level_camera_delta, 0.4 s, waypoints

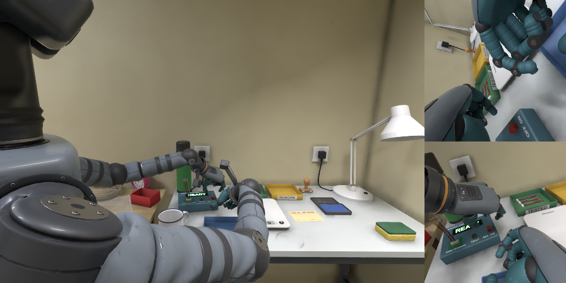R 9 378 706, -68 68 27, 42 6 91, 14, tips 17 26 107, 17 68 108, 6 43 74, -10 40 66, -21 39 60. L 6 385 838, -9 87 49, -99 0 -17, 29, tips 15 -17 125, 15 -77 125, 6 -44 74, -10 -40 66, -22 -39 59. Camera 471, 0 20 98, 100 0 0

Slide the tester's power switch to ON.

R500500500500500500501t500500500i500500500m500500500r500500500l500500500 L503437475500500499499t500500500i500500500m499500500r500500500l500500500
